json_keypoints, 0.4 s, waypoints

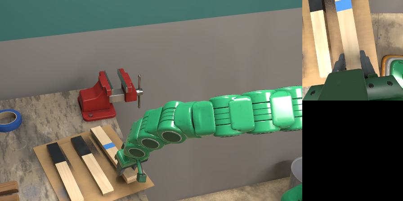R 644 -280 926, 10 -43 -90, -98 -21 0, 37. Camera 923 836 2012, -25 -78 -58, -96 29 2
{"arm": {"points": [632.2, -229.2, 1033.6, 671.8, -274.4, 925.9, 616.0, -286.5, 925.6]}}

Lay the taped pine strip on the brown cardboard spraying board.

{"arm": {"points": [632.2, -228.7, 1028.0, 653.8, -278.3, 920.4, 634.3, -282.6, 920.3]}}
